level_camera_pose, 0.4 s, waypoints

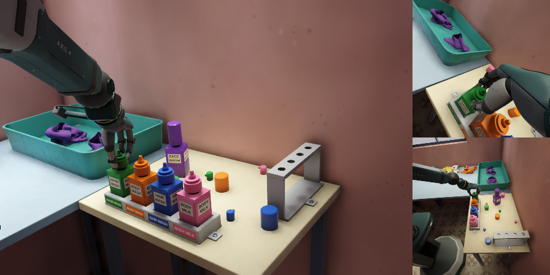R -232 356 829, -11 99 4, 27 -1 96, 30, tips 14 24 124, 24 68 125, 6 70 125. Base. Camera 1269, -3 35 93, 100 7 0
R442589457489599504527499596030t500500500i500500500m500500500 B500500500

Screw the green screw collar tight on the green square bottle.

R442589457461584538570500572015t502511498i499495499m500493498
